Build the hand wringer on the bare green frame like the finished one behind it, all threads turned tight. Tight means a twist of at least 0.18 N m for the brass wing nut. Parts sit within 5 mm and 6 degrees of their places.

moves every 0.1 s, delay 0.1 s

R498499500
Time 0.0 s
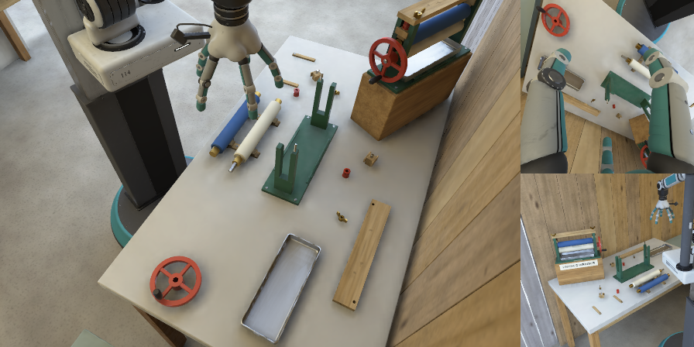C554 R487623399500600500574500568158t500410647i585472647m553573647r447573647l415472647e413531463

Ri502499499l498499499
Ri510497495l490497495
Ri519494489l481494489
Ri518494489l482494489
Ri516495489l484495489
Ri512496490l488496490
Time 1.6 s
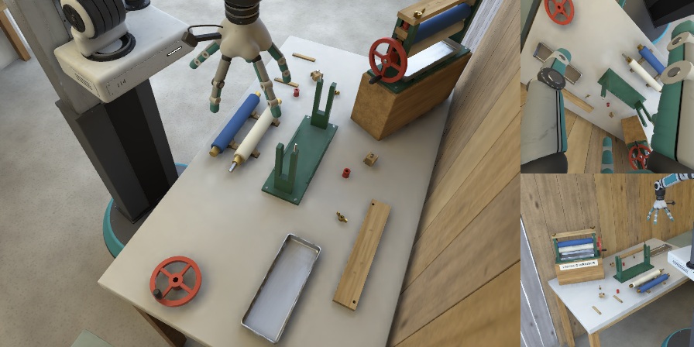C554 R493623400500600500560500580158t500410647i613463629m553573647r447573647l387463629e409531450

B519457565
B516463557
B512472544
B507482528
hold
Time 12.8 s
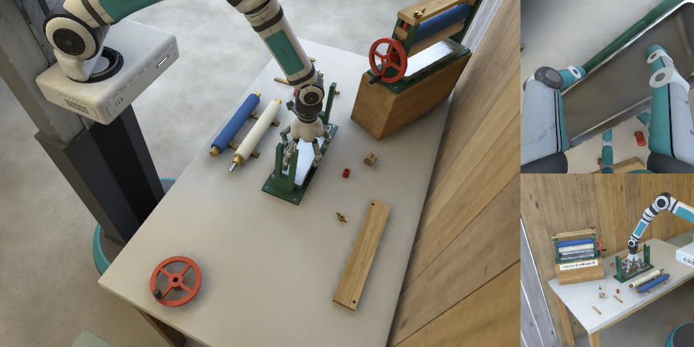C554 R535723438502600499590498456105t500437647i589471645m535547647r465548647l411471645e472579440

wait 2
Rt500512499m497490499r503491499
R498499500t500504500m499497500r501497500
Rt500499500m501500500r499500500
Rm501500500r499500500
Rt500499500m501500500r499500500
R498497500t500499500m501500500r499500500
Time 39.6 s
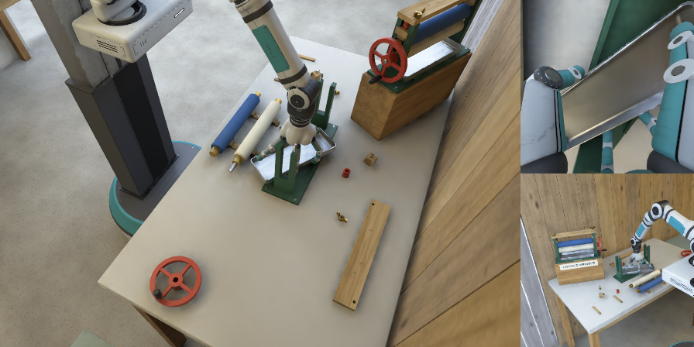C554 R527722434500600500553500415108t500436647i612464630m536550647r464550647l388464630e467583466

Ri494502505m493489499r507490499l507502506
Rt500516499i494502505m493488499r508488499l507502505
Ri494502505m494488499l506502505
Ri494502504l506502504
Ri494502504m494488499r506488499l506502504
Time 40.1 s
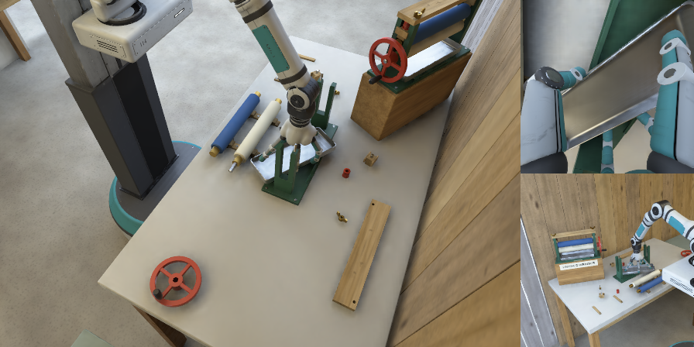C554 R527722434500600500553500415104t500437647i603467637m534548646r466548646l397467638e467583466

Ri494502504l503501502
R497495501i493502504
R493486503
R489478506500498500500i494502503
R486474511500492500500i495502503m495487499
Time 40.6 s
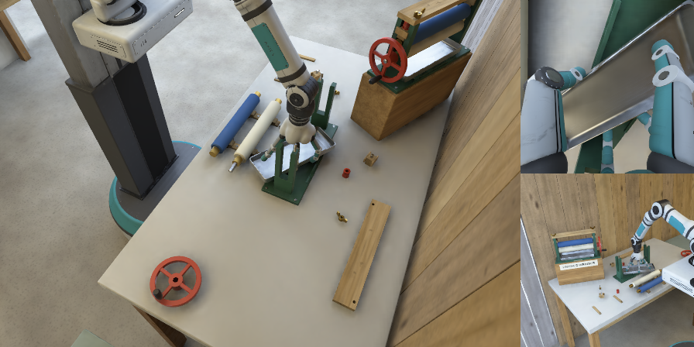C554 R526719435500600500554500416104t500437647i594469643m534548647r466548646l404469642e465578468

R485477515500486500500
R486483516500483500500
R488488514500482500500
R490491512501482500500
R490493512501483500500
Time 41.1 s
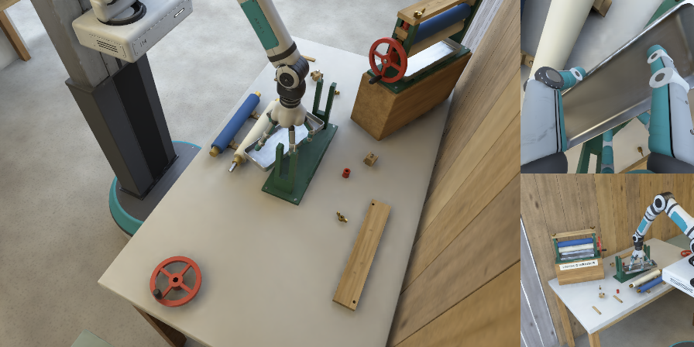C554 R519710443500600499574499433104t500437647i590471645m535548647r466548646l404469642e460568472

R490495512500483500500r504488499
R491496511500485500500
R491497509500489501500
R493497506500493500500
hold
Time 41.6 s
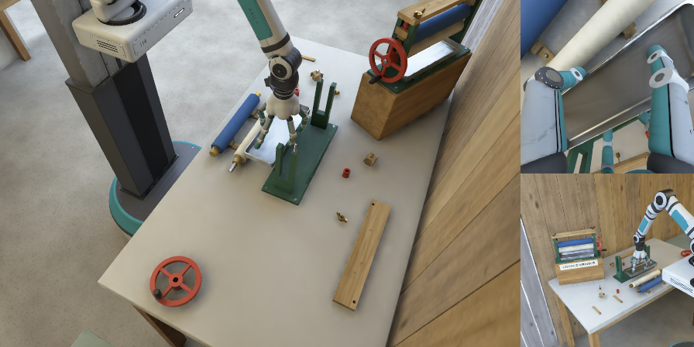C554 R515708448500600499589500455104t500437647i590471645m534548647r466548646l403469642e458564475

hold
R499499500
hold
R502501499500500501500m496487499r504487499
R509505495501500501500
R516510491501500502500
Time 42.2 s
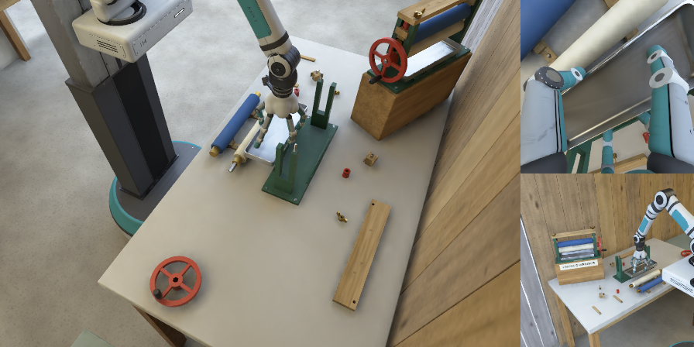C554 R515709448500600500590500456104t500437647i590471645m534548647r466548646l403469642e460566474

R521513488501500503500
R523515488502500503500
R524515488502500502500
R523515488501500502500
R522514488501500502500
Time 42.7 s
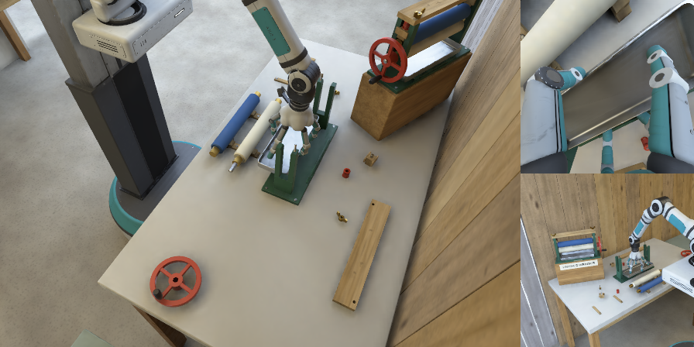C554 R527717443495600503590506456104t500437647i590471645m535548647r466548646l403469642e468581470

R518512490501500502500
R514508492
R510505494
R508502496m497486499r503487499
R504501497499500498500
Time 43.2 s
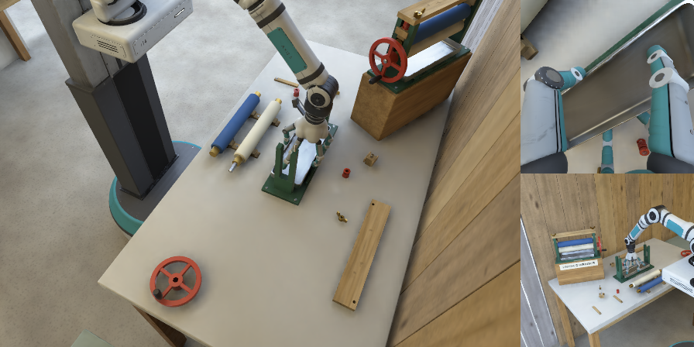C554 R536722438492600504590509456104t500437647i590471645m535547647r466548646l403469642e472593468

R501500499498500496500
R498500500497500494500
R498501500497500495500
R498501500498500496500
hold
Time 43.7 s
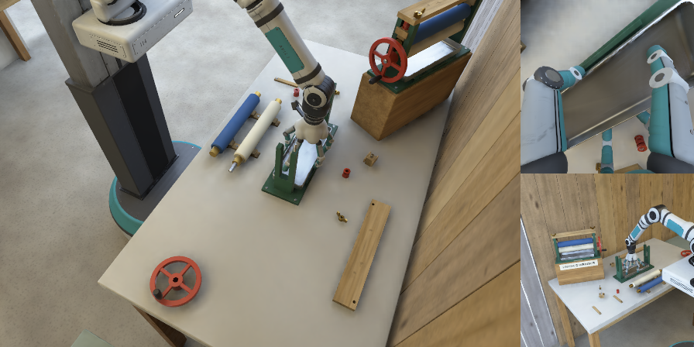C554 R537723438499600500590501456104t500436647i590471645m535546647r466546647l403469642e471589469

hold
R499498500t500514499m497491499r502491499
Rt500505500m499496500r501497500l499500499
Rt500499500m501500500r500501500l499500500
Rm501501500
Rr499501500
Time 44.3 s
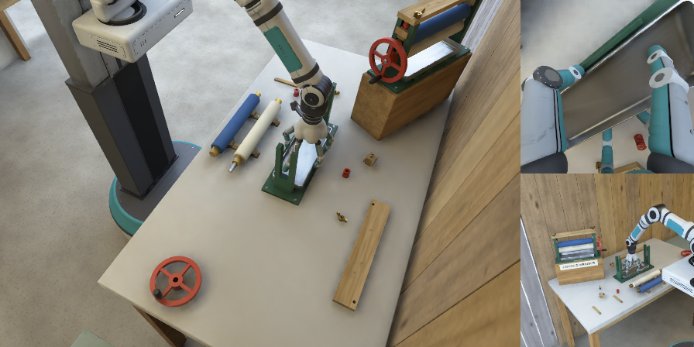C554 R537723438500600499590500456107t500433647i590471645m535547647r466548647l404469642e471589469

R498497500t500499500m501501500
R498487500t500498500i502499499m502503500r497502500
R498475500t500494500i508497496m505508500r494507500l495498497
R492464502t500492500i513496492m507511500r492510500l490497493
R483461505t500506500i521493485m498499500r502498500l485495488
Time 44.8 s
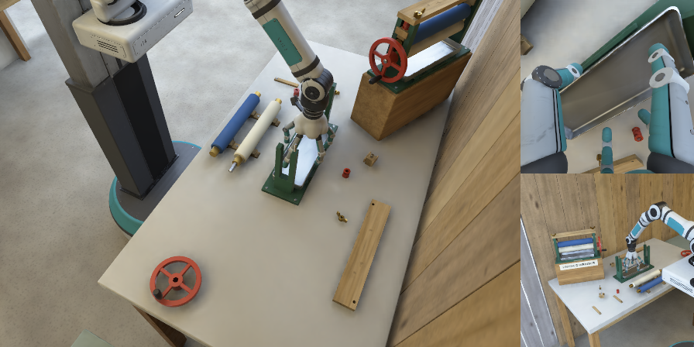C554 R535714439500600499590500456121t500428647i596469642m540554647r461553647l399467639e468581470

R468473510t500512500m493492500r507492500
R454490515t500516500m493491500r507491500
R447499518t500512500m495493500r505493500
R446499519t500506500m495493500r505493500
R448499518m494492500r506492500
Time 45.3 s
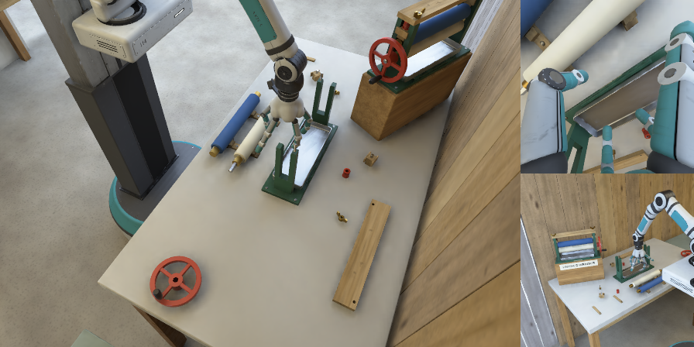C554 R513708446500600499590499456095t500445647i612464630m533545647r468545647l387464629e457563474

R451499517t500503500m493490500r507490500
R459499514t500507500m494491500r503496500
R469499510t500510500m497495500r503495500
R482500505m499499500r501499500
R493500502501500500500t500504499m497496499r504494499l501500500
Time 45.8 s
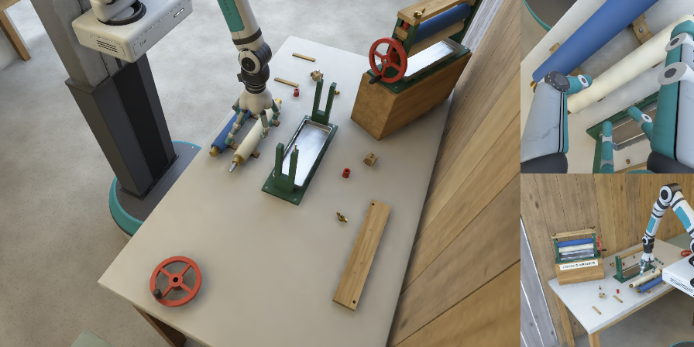C554 R494708453500600499590499456074t500454647i612463630m526535647r474536647l387464629e451556476

Rm499499500r501498500l500500499
Rt500501500l500500499
R500500501t500506499i499500500m497497499r502497499l500500501
R504505510t500502501i500500499m500500499r500501500l499499500
R509513519t500503499i500500499m497496499r503496499
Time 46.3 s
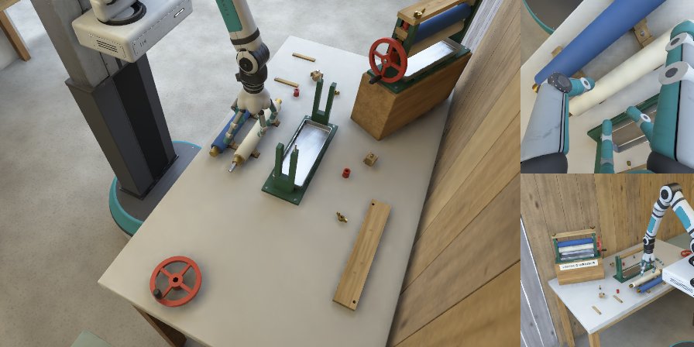C554 R495709455500600500590500456065t500458646i611464630m523532646r476533646l387463629e452556476

R510524521t500509497i497501503m494491497r507491497l504501504
R508531518t500503500i501500499m499498500r502498500l501500500
R503531510500500500500t500502501m500500501r500500501l499500499
R500525503t500500501i501500499m500500501r500500501l498500498
R499514500t500507498i498501502m496494498r504494498l500501500
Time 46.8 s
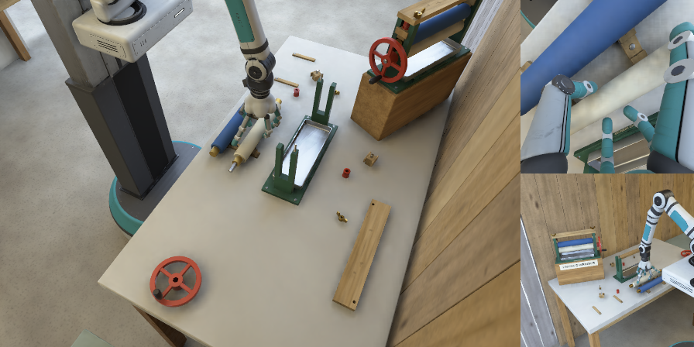C554 R499723462500600500590500456058t500462646i612464629m521529646r479530646l390464632e462567477

Rt500499500i501500500m500501500r500500501l497499497
Rt500499501r498502501
R498499499t500498502m501502502r499501502
Rt500503501m499498501r502497500
Rt500504501r503496500
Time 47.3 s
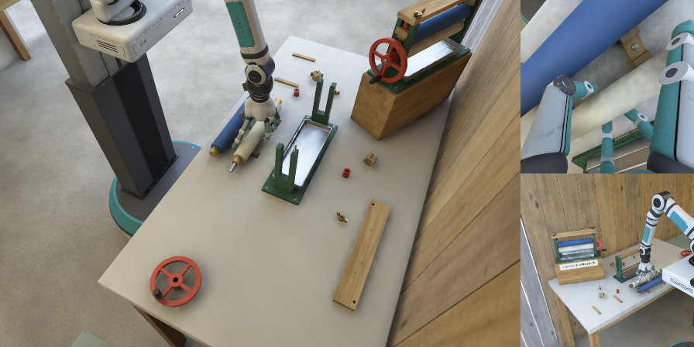C554 R498724462500600500590500456054t500464647i613464629m520529647r480528647l390464632e462568477

R499499500t500505500m497496500r504495500
Rt500506500m497496500r503496500
Rt500506500m497496500r501499500
Rt500501499m497496500
Rt500511495i499500501m495493496r506491495l499500499
Rt500520490i496501503m490486492r512483491l501501501
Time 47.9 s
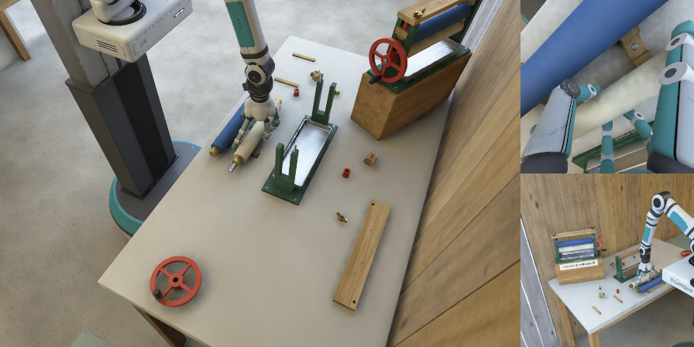C554 R499724462500600500590500456047t500468647i613464629m518525647r482526648l390464631e462568477

Rt500528484i493502506m486480487r516478486l505502504
Rt500527485m487481489r514479488l506502505
Ri494502505m488481489l505501504
Rt500526486i494502505l503501502
Ri494502505
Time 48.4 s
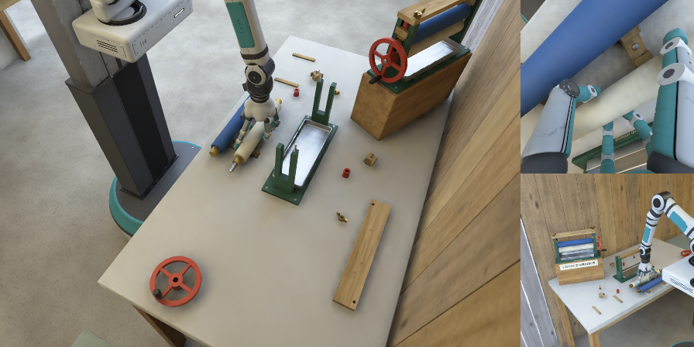C554 R499725462500600500590500456042t500470646i605466636m516524646r484524646l398467638e462568477

Ri494502504r512479488l502501501
Ri497501502l504501502
Rm489480489r512478488l505502503
R499497500i496502503l506502504
Rl506503504
hold
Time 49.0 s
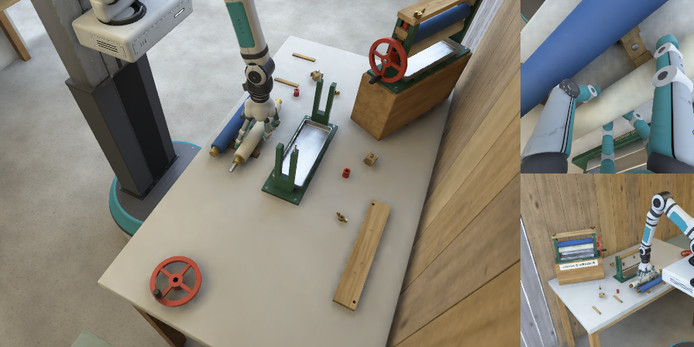C554 R499725462500600500590500456042t500470646i600467640m516524646r484524646l403468641e462568477

R499497499i498501501r511478488l504502502
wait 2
R500484499i496502503l505502503
R502470498i494503504m490480489l506503503
R508455494
R514445490i497502502r511477488
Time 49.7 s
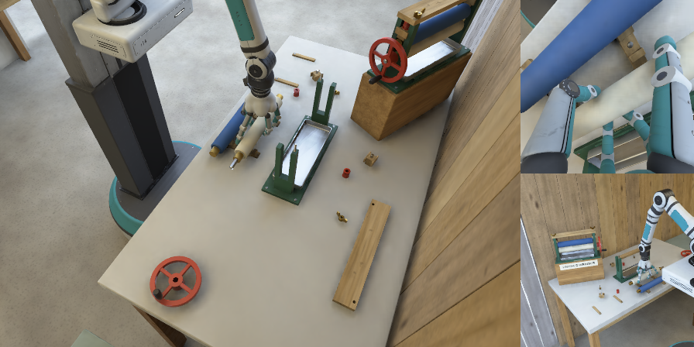C554 R500715461500600500590500456042t500470646i598467641m516524646r484524646l405468642e457561478

R519439486i497502502l506503503
R520439485
R521440486
R521440486
R521440485
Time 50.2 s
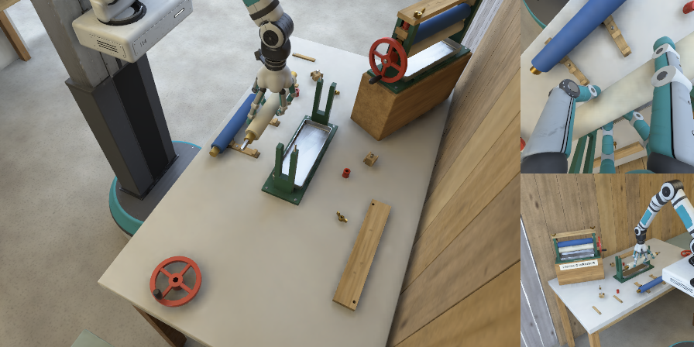C554 R511684454500600500590500456042t500470646i598467641m516524646r484524647l407468643e445549483

R522441484m490479488r510477487
R527446481
R533456478
R537483475
R537509475
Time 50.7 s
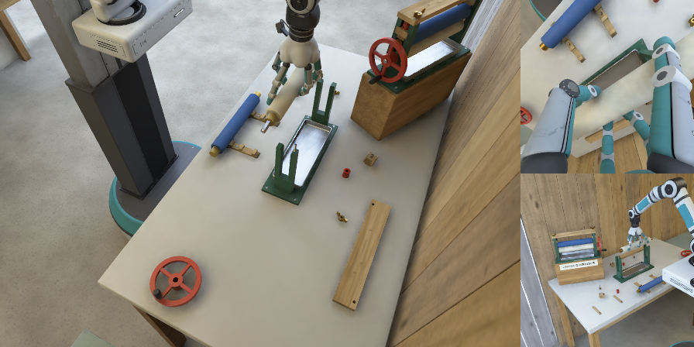C554 R527661443500600500590500456042t500470646i598467641m516524646r484524646l407468643e446550481

R525524483
R511524491r509476487
R501514498
R498503500
hold
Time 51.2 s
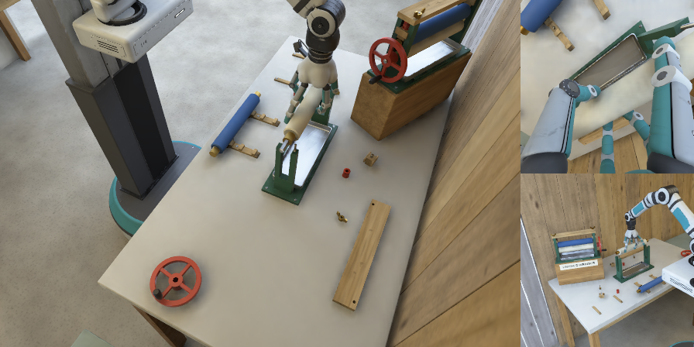C554 R535671439500600500590500456042t500470646i598467641m516524646r484524646l407468643e454558477

R499497499
Rm491478488
R498499500
R497500500499500500500
R498502500
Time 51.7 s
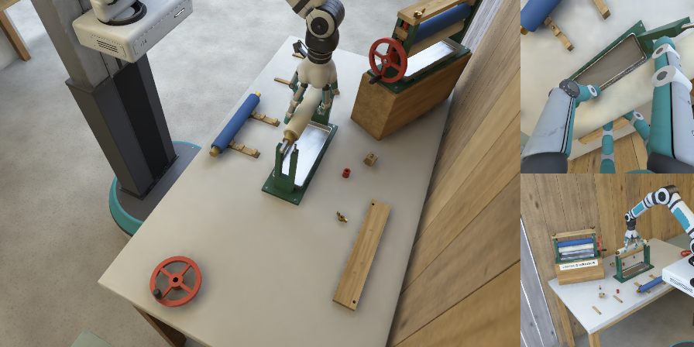C554 R535672439500600500590500456042t500470646i598467641m516524646r484524646l407468643e454558477

R499505500
R499507500r508476488
R498507500
R498507500
R498508499
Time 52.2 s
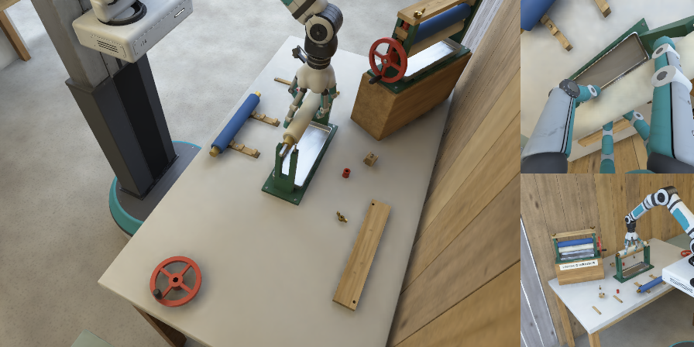C554 R535677439500600499590500456042t500470646i598467641m516524646r484524646l407468643e456560476

R499514499
R499521500
R498528500
R499532500
R498535500
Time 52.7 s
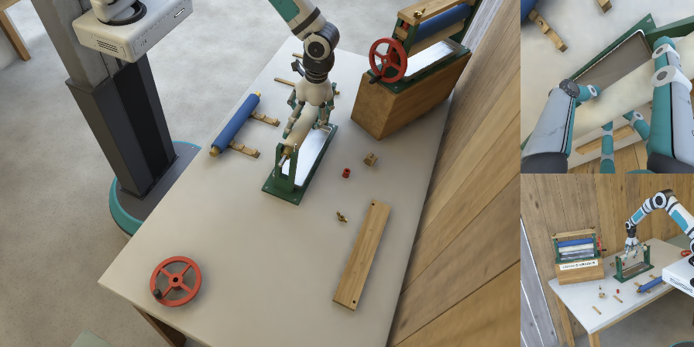C554 R535691439500600499590500456042t500470646i598467641m516524646r484524646l407468643e460567474

R498535500
R498532500
R499529500
R499522500m492478489r507476488
R499513499
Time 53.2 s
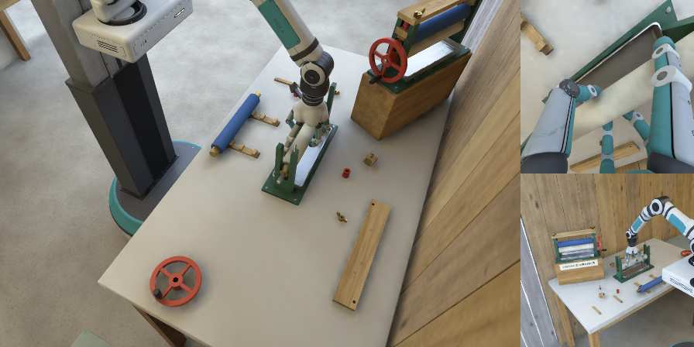C554 R535709439500600499590500456042t500470646i598467641m516524646r484524646l407468643e466577471

R498504499
R498499500
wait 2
R498499500t500514494i498501501m496489495r505488495l502502501
Rt500500501i500500501m500499500r500499500l500500501
Rt500499500m500501500r499500500l501500500
Rr499500500l501500500
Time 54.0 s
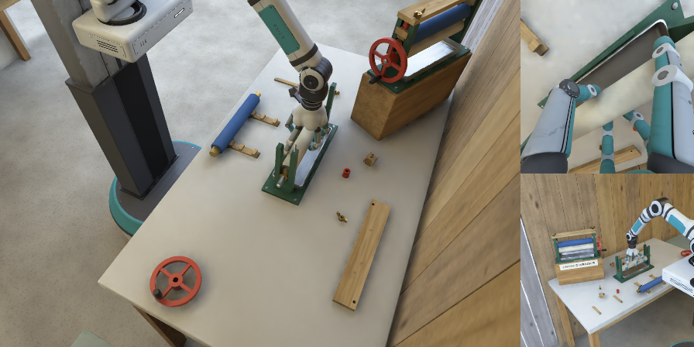C554 R535710439500600499590500456046t500468647i598466640m517525646r483525647l407467643e466578471

Rt500500499m501500500r499500500l500500499
Rt500499499l500501500
Rt500495499i501501500m504503499r497503499l499501500
R499497500t500490500i508499494m507507500r493508499l489499494
R499487500i509499494m508509500r491510499l488499493
R497475499t500495501m505506501r494506500l486498491
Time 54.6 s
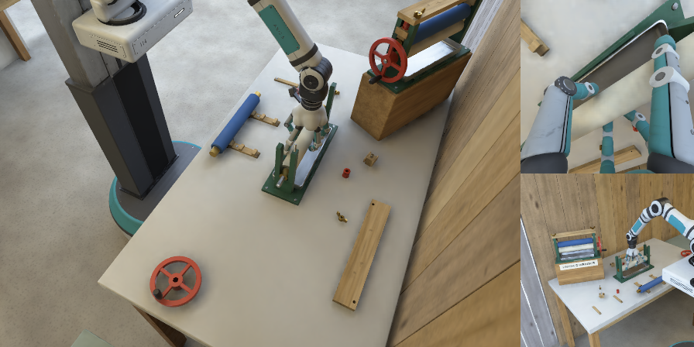C554 R535710439500600499590500456058t500461646i602466638m521529646r479530646l402467640e466577471

R486469497t500499500m502502500r498502500l490497493
R473471495t500499500i508497493m501501500l493498494
R458481494l495498496
R449492494i506498494
R444498498i503499497l496499496
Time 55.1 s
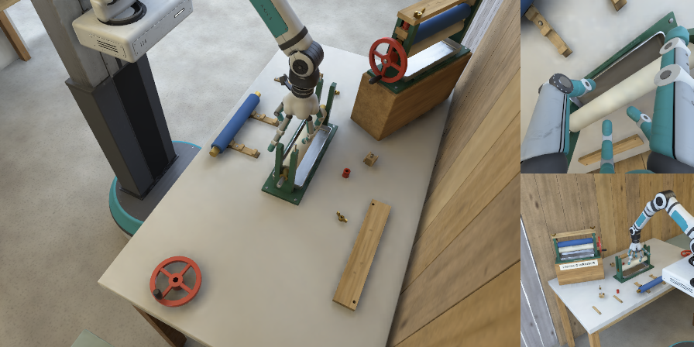C554 R522697437500600499590499456068t500458646i611464631m525534647r475534646l390464632e455562471

R444499504l497499497
R446500513
R448502521i504499497
R453507528501500501500
R457512533i502500498
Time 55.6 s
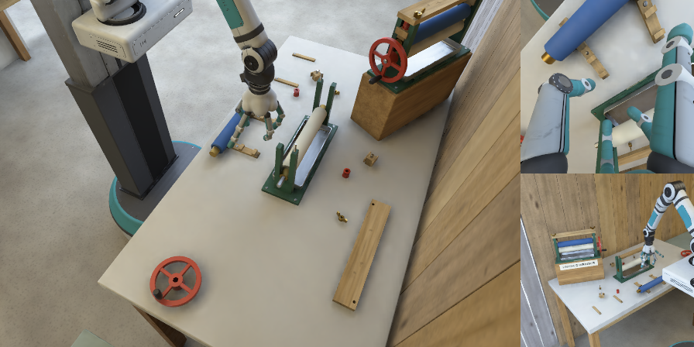C554 R493698443500600499590499456068t500458646i612464630m525534647r475533646l389464631e444551474

R463515536i501500499
R468516536
R474515530
R480511523r500501500
R489506513
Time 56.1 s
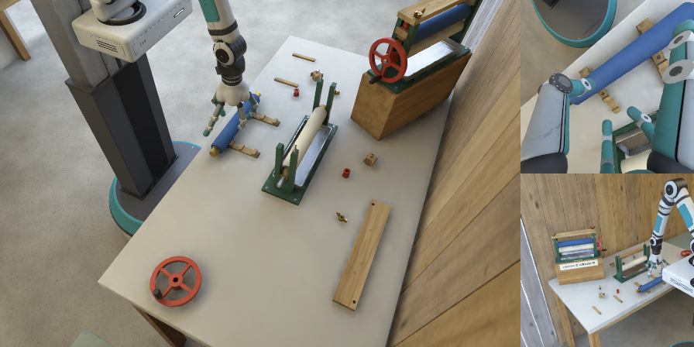C554 R476706460500600500590500456068t500458646i613463629m525534647r475533646l388464630e444549478

hold
hold
hold
R498499499
hold
